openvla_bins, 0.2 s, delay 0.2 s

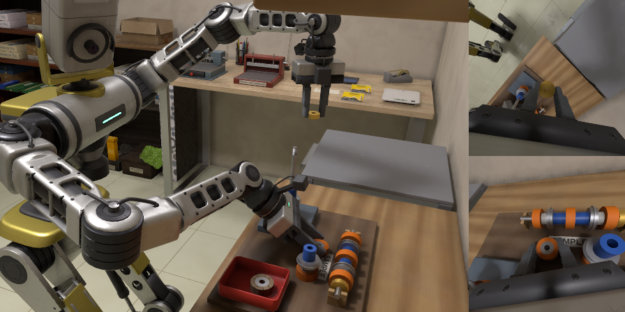R 171 180 875, 75 64 20, -10 41 -91, 40. L 189 -106 1018, -2 91 41, 99 -4 14, 29. Base. Camera 554, 2 -91 -41

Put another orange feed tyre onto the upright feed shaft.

127 98 119 128 128 128 69 128 128 128 128 128 128 0 128 128 128
